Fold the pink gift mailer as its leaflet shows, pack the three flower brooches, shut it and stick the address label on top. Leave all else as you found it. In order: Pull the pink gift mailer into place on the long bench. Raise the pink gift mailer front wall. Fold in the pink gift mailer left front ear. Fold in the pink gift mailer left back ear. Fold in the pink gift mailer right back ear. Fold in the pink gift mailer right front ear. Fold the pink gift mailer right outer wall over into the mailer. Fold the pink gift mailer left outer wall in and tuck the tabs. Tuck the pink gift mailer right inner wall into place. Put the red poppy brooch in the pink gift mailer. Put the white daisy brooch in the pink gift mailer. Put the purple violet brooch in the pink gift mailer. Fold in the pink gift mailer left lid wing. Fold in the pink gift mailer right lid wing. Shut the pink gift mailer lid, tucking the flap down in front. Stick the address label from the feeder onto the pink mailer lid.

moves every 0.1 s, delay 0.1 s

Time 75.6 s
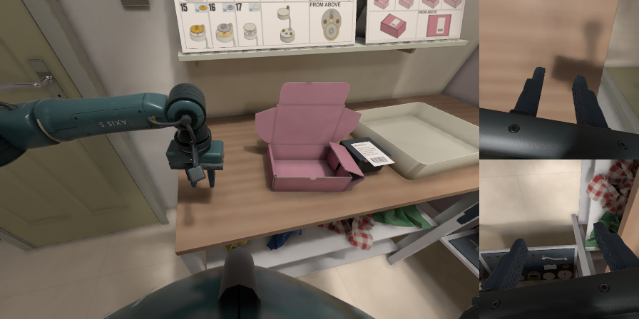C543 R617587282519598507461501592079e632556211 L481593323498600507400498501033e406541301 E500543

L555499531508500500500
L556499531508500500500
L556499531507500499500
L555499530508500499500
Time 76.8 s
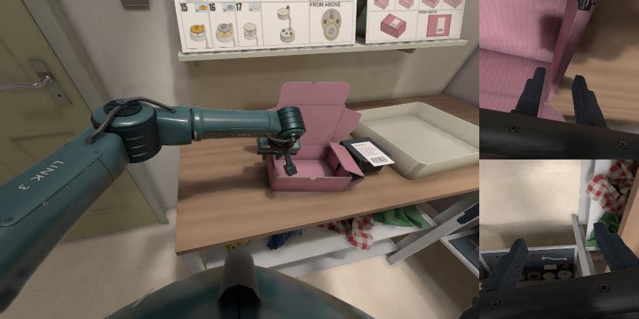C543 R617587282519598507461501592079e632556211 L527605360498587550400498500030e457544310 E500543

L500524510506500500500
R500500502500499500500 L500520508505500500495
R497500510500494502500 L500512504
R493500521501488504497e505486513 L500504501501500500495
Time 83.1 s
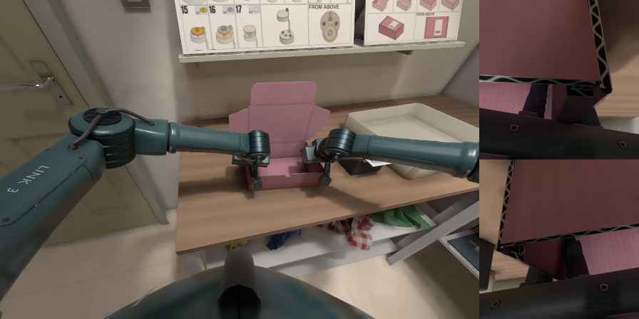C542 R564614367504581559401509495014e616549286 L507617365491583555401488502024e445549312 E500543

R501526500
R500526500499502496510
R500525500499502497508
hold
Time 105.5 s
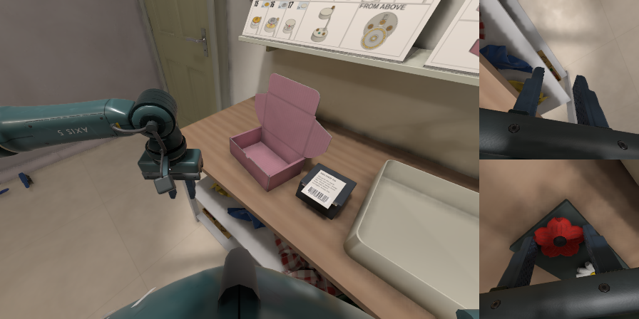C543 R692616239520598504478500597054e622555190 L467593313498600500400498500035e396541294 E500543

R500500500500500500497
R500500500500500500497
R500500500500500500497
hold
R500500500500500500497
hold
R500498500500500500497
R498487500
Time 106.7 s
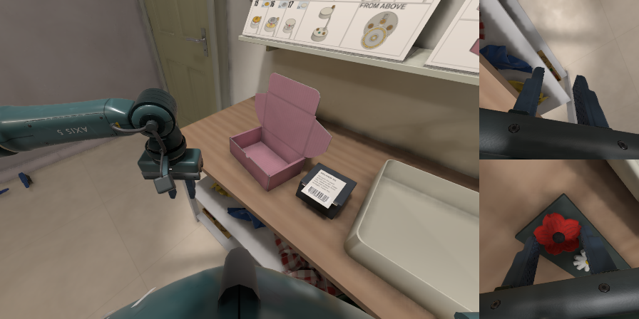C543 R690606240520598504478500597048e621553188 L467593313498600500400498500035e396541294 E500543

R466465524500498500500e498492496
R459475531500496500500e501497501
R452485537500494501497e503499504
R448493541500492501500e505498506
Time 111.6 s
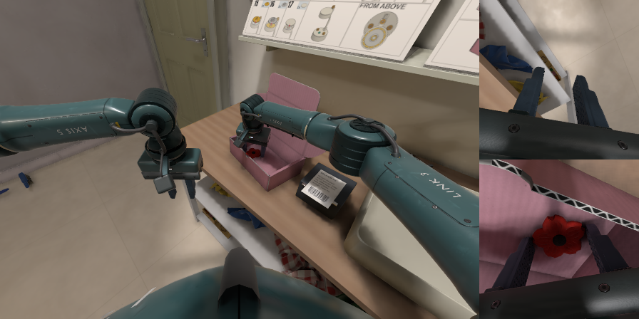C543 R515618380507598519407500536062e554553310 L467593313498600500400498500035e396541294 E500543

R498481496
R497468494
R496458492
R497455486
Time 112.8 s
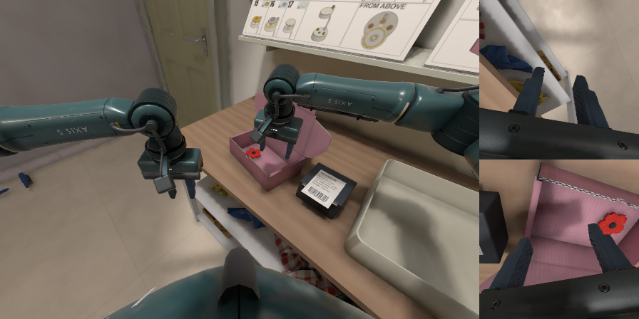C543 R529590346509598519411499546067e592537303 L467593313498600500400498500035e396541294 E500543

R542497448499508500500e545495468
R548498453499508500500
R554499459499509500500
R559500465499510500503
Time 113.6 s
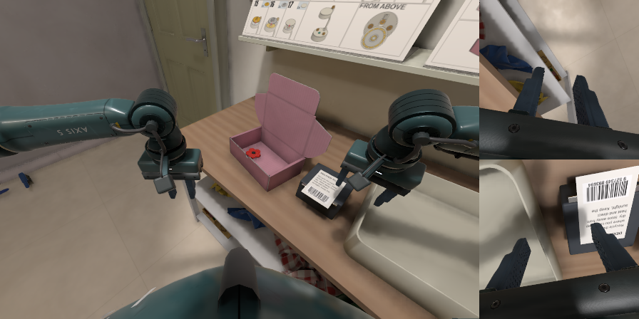C543 R573589309514598516426499567073e630539262 L467593313498600500400498500035e396541294 E500543

R563500473499511499500
R562500473499511499500
R562500473500510500500
R562500473500510500500e492510440
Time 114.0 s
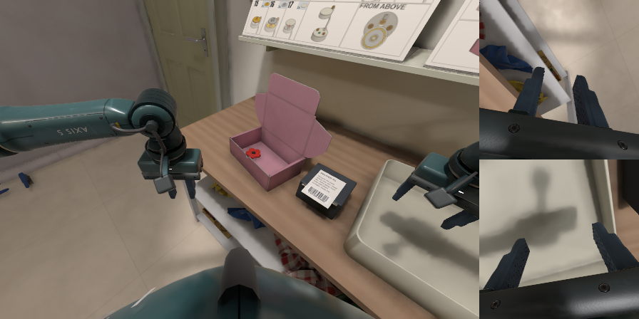C543 R600588298516598513437500578076e636543230 L467593313498600500400498500035e396541294 E500543

R562501472500510499500e488512450
R561501472500509498500
R561502472500508498500
R561503471500507497503e487504469
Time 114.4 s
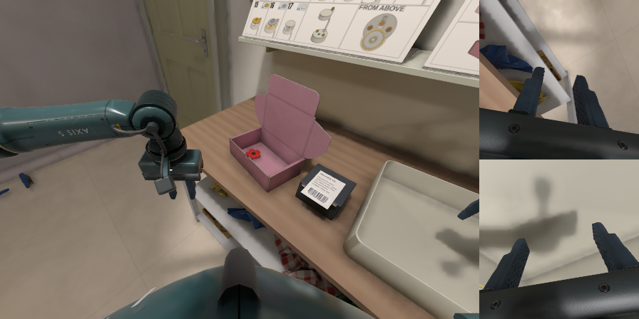C543 R627590286518598511449499586076e631548207 L467594313498600500400498500035e396541294 E500543

R561502471501506497500e487507473
R561502471502506497500e489504480
R561503471501506496500e492501486
R560504472501505496500e494502490
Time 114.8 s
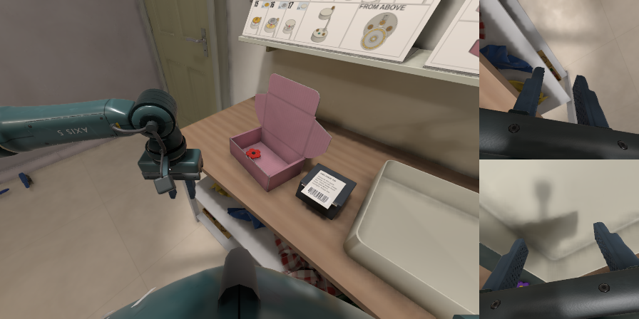C543 R654590273522597511458500591079e626549195 L467593313498600500400498500035e396541294 E500543

R558505473502505497500e497500495
R554507474501504497500e500501500
R549509477500503497500e502503504
R545511481
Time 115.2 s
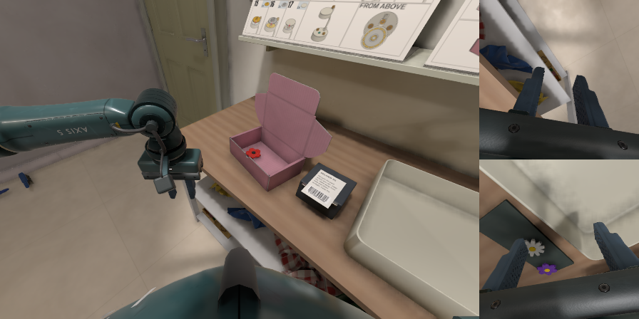C543 R679592261527596510465500593079e624550192 L467593313498600500400498500035e396541294 E500543

R541514482
R536514484
R529512488
R521509492e504505509
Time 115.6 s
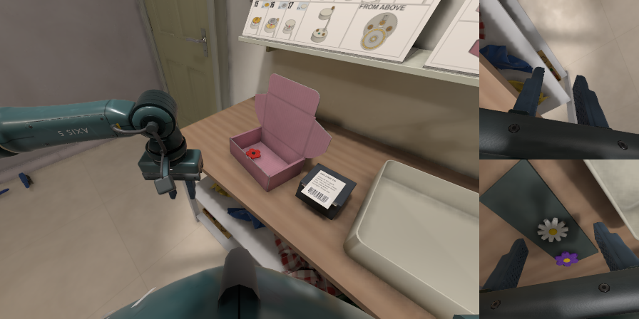C543 R697598252528595510466500594079e626550195 L467593313498600500400498500035e396541294 E500543

R511504497e502504505
R503501500
hold
hold
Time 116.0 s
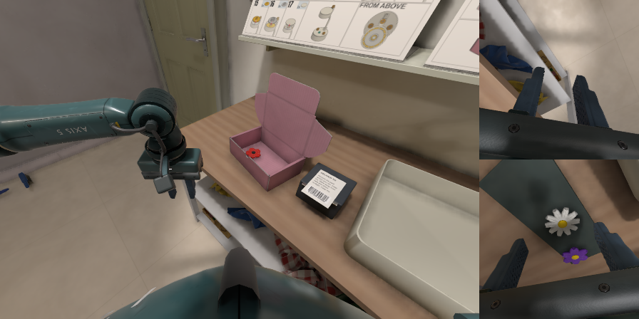C543 R703600249529595510466500594079e627550198 L467593313498600500400498500035e396540294 E500543

hold
R506508503
R511517505
R513522506
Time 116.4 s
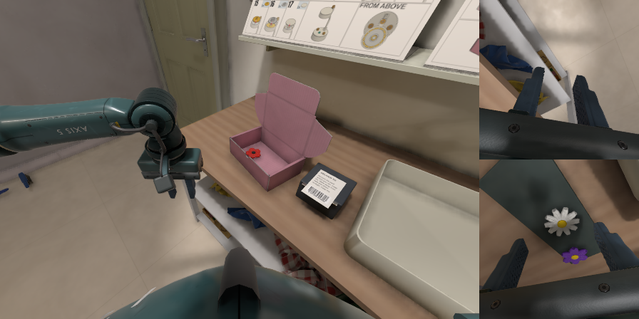C543 R704601250529595510466500594079e628550199 L467593313498600500400498500035e396540294 E500543

R512522505501501500497
R509520503
R505517502500500500497
R502515501500500500497
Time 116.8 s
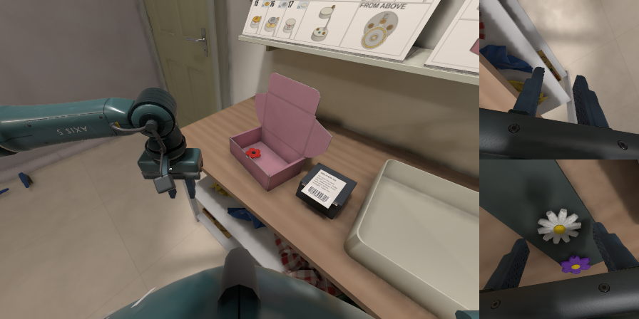C543 R709611252529595511466500594076e630551205 L467593313498600500400498500035e396540294 E500543

R501513501e500506503
hold
R500502500
hold
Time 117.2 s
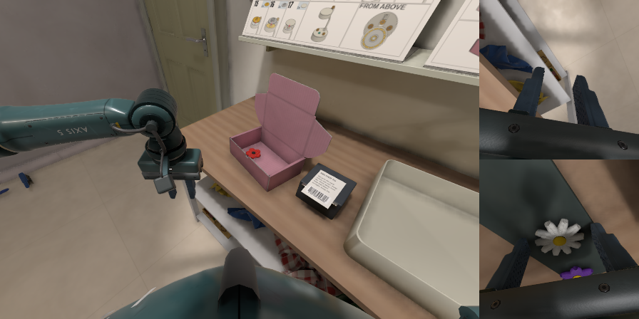C543 R710616252529595511466500594073e631553206 L467593313498600500400498500035e396541294 E500543

R500500500500500500497
hold
R500500500500500500497
hold
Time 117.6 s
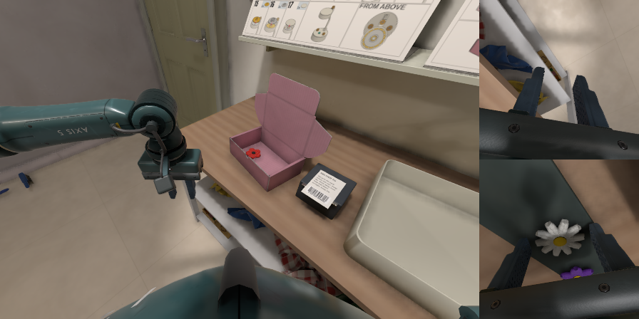C543 R710616252529595511467500594070e631553206 L467593313498600500400498500035e396541294 E500543

R500500500500500500497
hold
R500500500500500500497
hold
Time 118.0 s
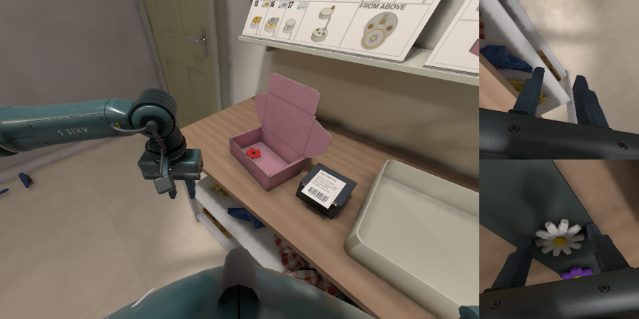C543 R710616252529595511467500594064e631553206 L467593313498600500400498500035e396541294 E500543

R500500500500500500497
hold
R500500500500500500497
hold
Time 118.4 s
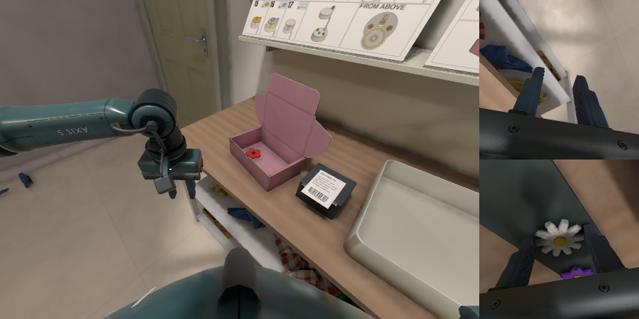C543 R710616252529595511467500594058e631553206 L467593313498600500400498500035e396541294 E500543

R500500500500500500497
hold
R500500500500500500497
hold
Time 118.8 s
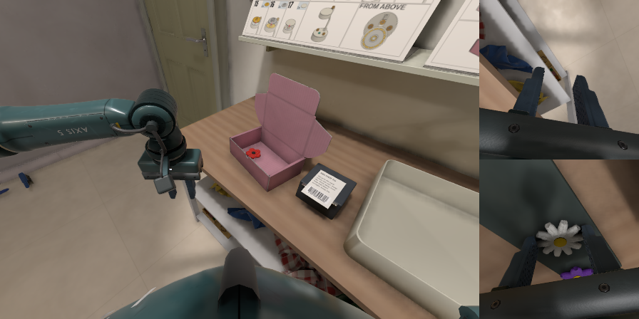C543 R710616252529595511467500594052e631553206 L467593313498600500400498500035e396541294 E500543

R500500500500500500497
hold
R500500500500500500497
hold
R500500500500500500497
hold
R500500500500500500497
R499493499
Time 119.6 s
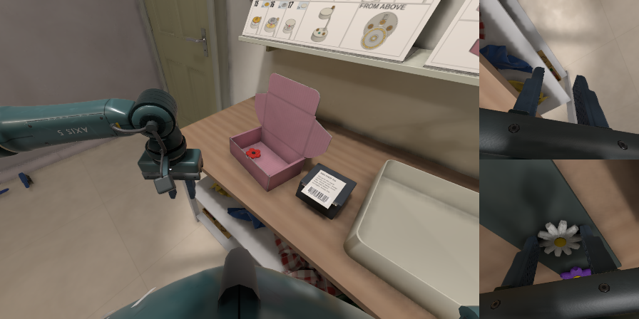C543 R710616252529595511467500594049e631553206 L467593313498600500400498500035e396541294 E500543

R497481499500500500497
R491471501
R483465504500500500497e494496485
R474463508
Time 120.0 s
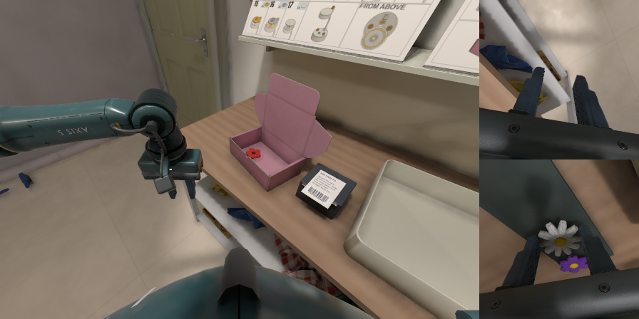C543 R707607253529595511466500594047e630551204 L467593313498600500400498500035e396541294 E500543

R466464513
R457471517499499501497e493495485
R450479521499497501500e494499488
R444487524499496502500e495500491
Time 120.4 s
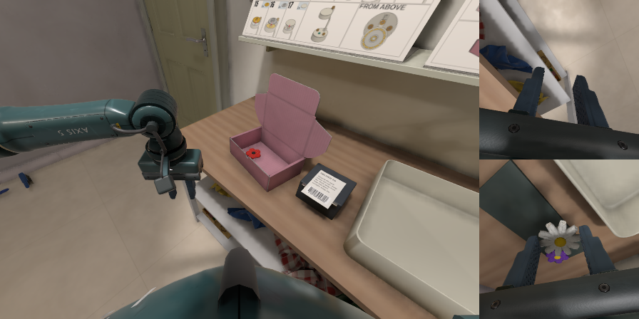C543 R690593259529595510465500594047e627549196 L467593313498600500400498500035e396541294 E500543

R440494526499496503500e498501497
R438498528499496504497e501500502
R438499529499495504500e503500505
R438498529499495504500e506498510
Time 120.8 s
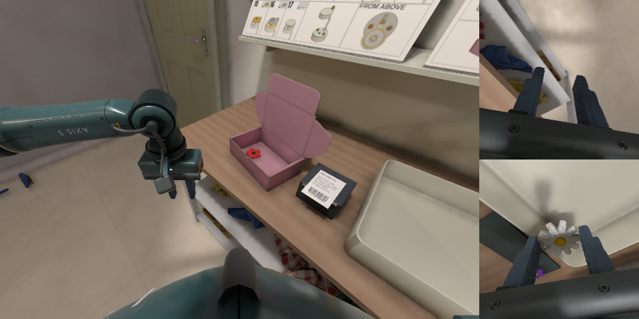C543 R664590270525596510460501592046e625549194 L467593313498600500400498500035e396541294 E500543

R437499528499496504500e509496517
R437500528499496503500e511497523
R437499528499496503500e513497528
R438499528499496503500e514495534
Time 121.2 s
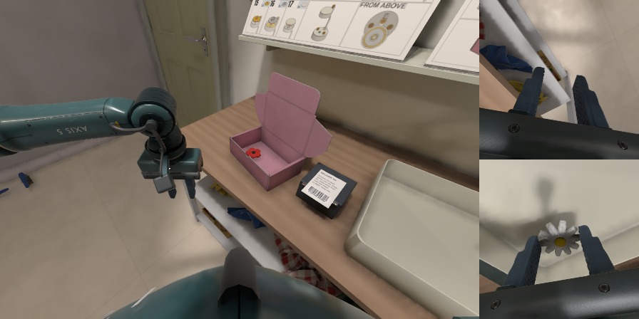C543 R638588282521597510454501589046e629548200 L467592313498600500400498500035e396540294 E500543

R437500528e514494544
R437501528500498501500e513492551
R438501527500498501500
R438501527500498501500
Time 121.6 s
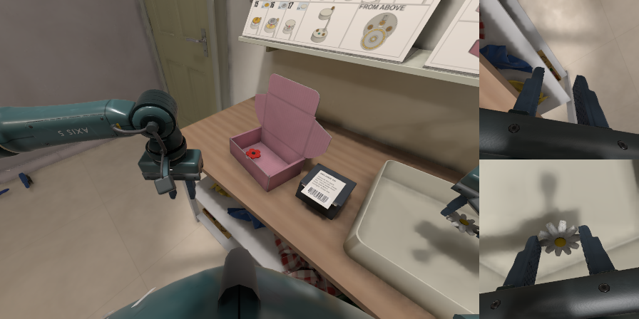C543 R610589293519598510451501587046e635546219 L467593313498600500400498500035e396541294 E500543

R438500528
R438501527500499501500
R438501527500498501500
R438501527e473490573
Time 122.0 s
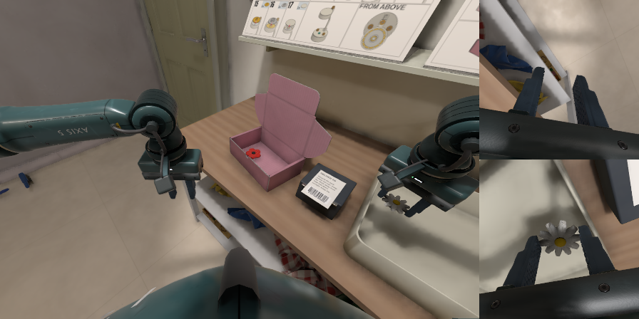C543 R584589305519598510449501586046e634541250 L467593313498600500400498500035e396541294 E500543

R438500527501499501500e466490568
R440500528501499501500e460493562
R442501530e455496556
R447501535500499501500e455497547
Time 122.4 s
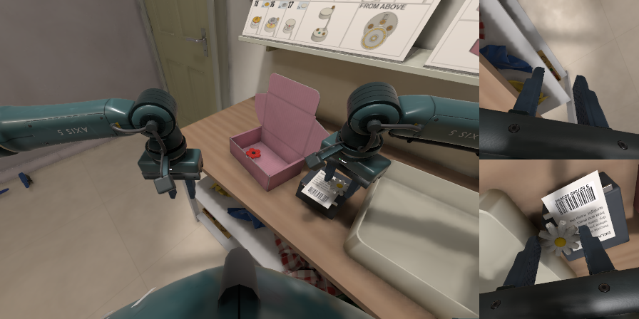C543 R557589317518598511447500585046e620537280 L467593313498600500400498500035e396541294 E500543

R454501540500498500500e454497539
R463501546
R471501551
R477502554
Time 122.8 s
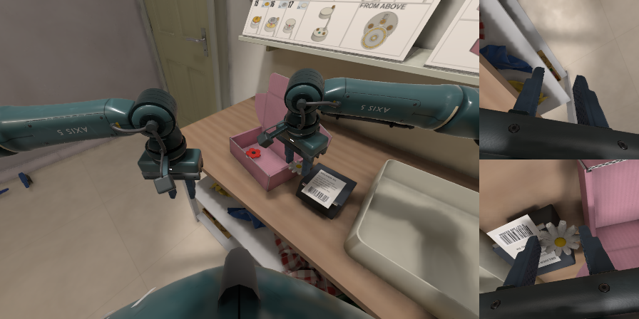C543 R538589335518598510446501584046e600536298 L467593313498600500400498500035e396541294 E500543

R481502555
R483503555
R484506554
R490516545
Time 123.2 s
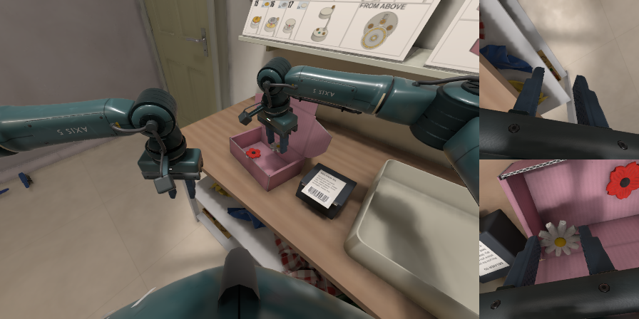C543 R529590358518598510446501584046e582537306 L467593313498600500400498500035e396541294 E500543

R501529530
R509539518
R512542512
R509538507
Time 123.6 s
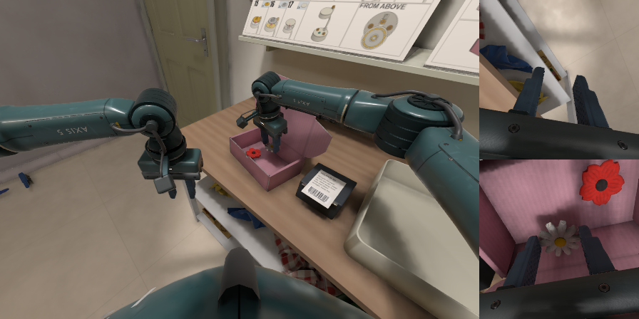C543 R529604370518598511446501584046e571543309 L467593313498600500400498500035e396541294 E500543

R506531504
R504522502
R502516501
R501510500
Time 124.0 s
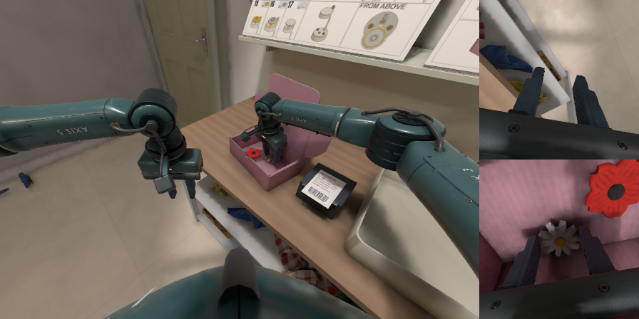C543 R531616371518598511446500584046e570550309 L467593313498600500400498500035e396541294 E500543

R500505500
hold
R501502500
hold
R501502500500500500516
hold
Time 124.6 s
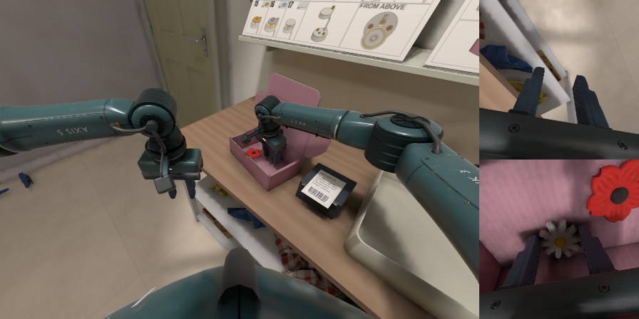C543 R531617371518598511446500584046e570551309 L467593313498600500400498500035e396541294 E500543

hold
hold
hold
hold
R498492499
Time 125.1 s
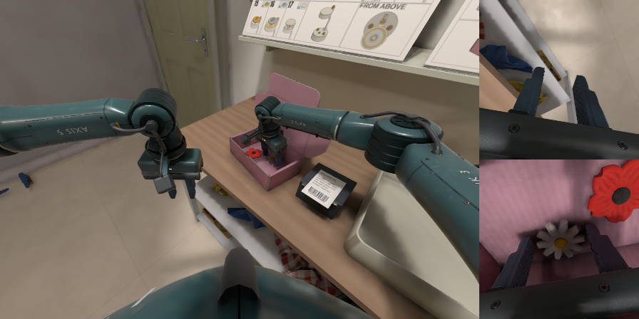C543 R531618371518598511446500584062e570551309 L467593313498600500400498500035e396541294 E500543

R496479498
R493467496
R491458494
R493455487
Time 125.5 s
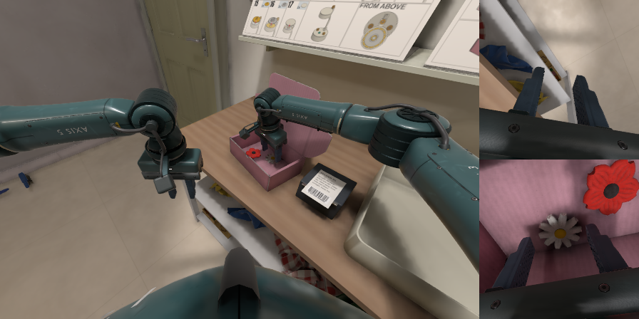C543 R530610370518598512446500584062e571547309 L467593313498600500400498500035e396541294 E500543

R498458477
R507469463499500500503
R516484448
R522493439500501500503
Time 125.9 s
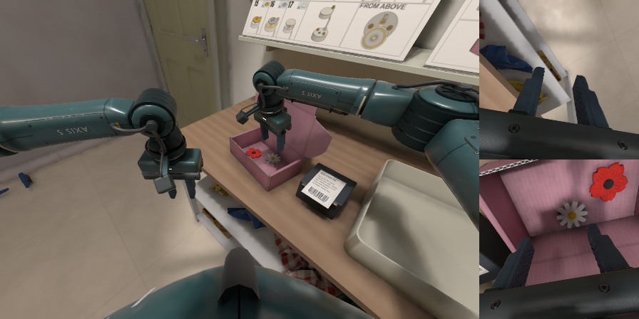C543 R529592360518598512446500584065e579538308 L467593313498600500400498500035e396541294 E500543

R525496437
R528497440
R535498443
R544498449498501500503
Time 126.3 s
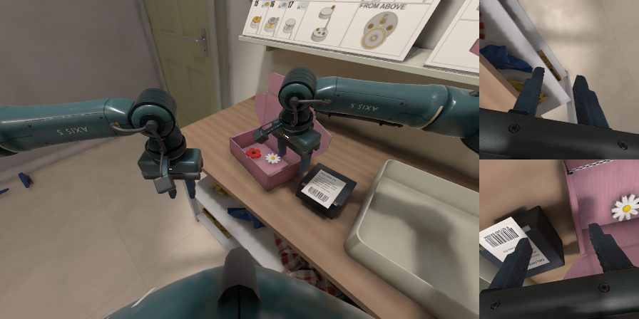C543 R540590334518598513446499584068e599537298 L467593313498600500400498500035e396541294 E500543

R552499458e551498454
R558500465499501500500
R561500469499501500500
R562500472499502500503
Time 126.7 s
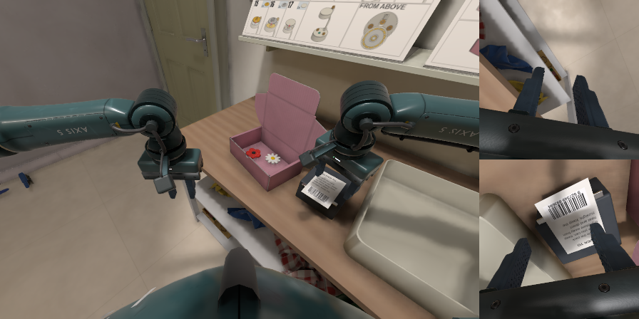C543 R561589315518598512447499585071e621537279 L467593313498600500400498500035e396541294 E500543

R563500473
R563500473
R563500473499501499500
R563500473499502499500
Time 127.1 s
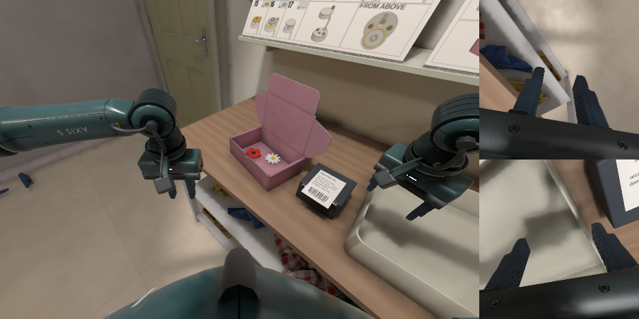C543 R588589303517598511448499586074e635541247 L467593313498600500400498500035e396541294 E500543

R562500473
R563501474500502499503e492511439
R563501475501503498500e489511446
R563501476501503496503e487509456
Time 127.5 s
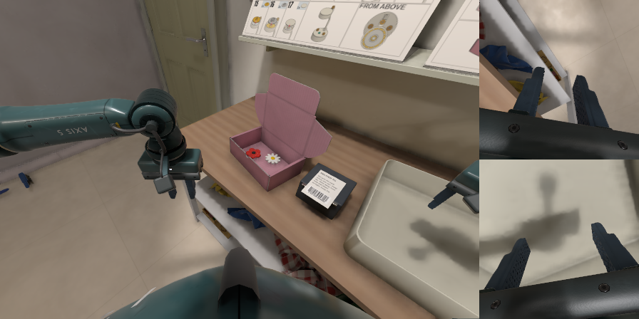C543 R615589292518598511451500587075e635545217 L467593313498600500400498500035e396541294 E500543

R564501476501503494500e487506463
R565502479503504493500e488502471
R566503480503504492500e489502475
R567502481504505491500e491502483
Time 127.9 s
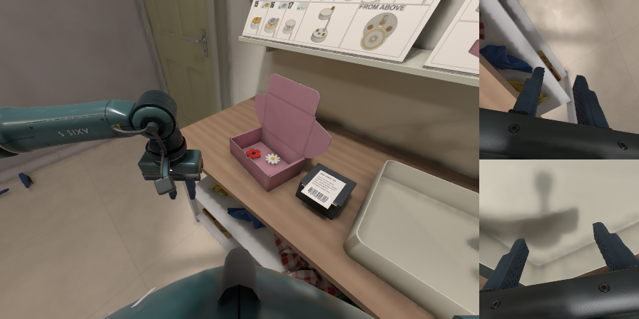C543 R643589282525596512455500589078e629548200 L467593313498600500400498500035e396541294 E500543

R567503481504505490500e493503488
R567503481504505490500e495505492
R567503482504505490500e497503495
R564504483504505490500e500501500
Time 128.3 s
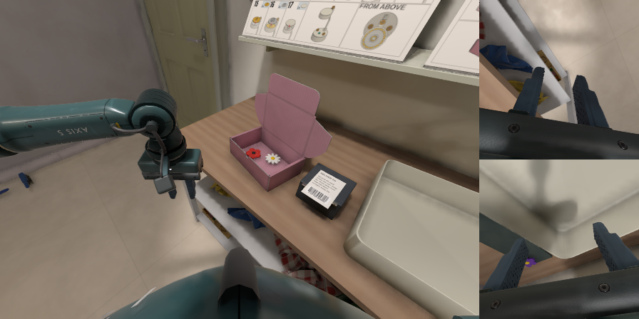C543 R672591273539591515462501592078e625550194 L467593313498600500400498500035e396541294 E500543

R561505484504505491500e502502504
R557508486503503493500e504502508
R551512488502502495500e506502512
R545515489e508503516
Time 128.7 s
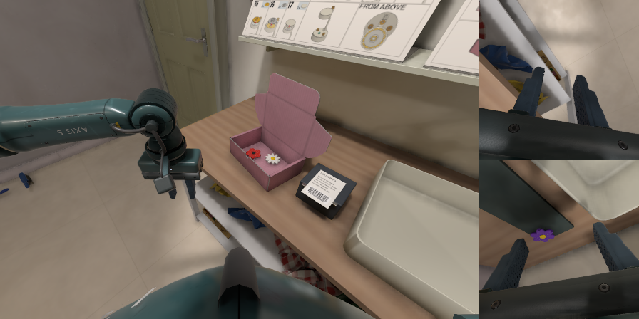C543 R699593265550585517468500595078e626550195 L467593313498600500400498500035e396541294 E500543

R541517491501501498500e509503519
R535517493e509502520
R528514495e509501520
R519509498e506500515
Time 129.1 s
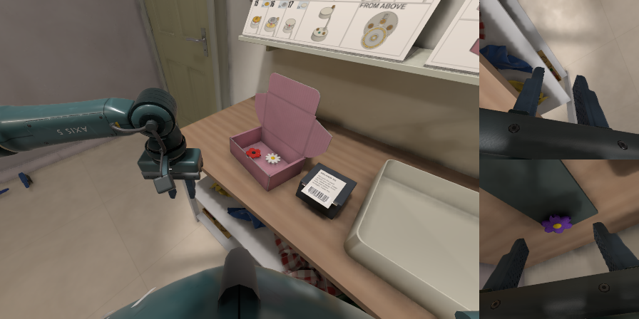C543 R717600260553583517469500595078e630551203 L467593313498600500400498500035e396541294 E500543

R509503501e503500508
Re501501503
hold
hold
